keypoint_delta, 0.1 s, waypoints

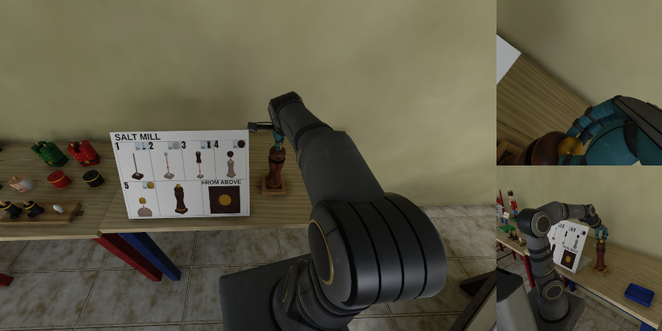R 97 429 479, 0 100 -2, 26 2 97, 18, tips 13 24 104, 21 54 105, 5 55 105. Base. Camera 1446, 0 74 67, 100 0 0

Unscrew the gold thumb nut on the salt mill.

R501498500522501521480500489t500512496i499493498m500493498 B500500500
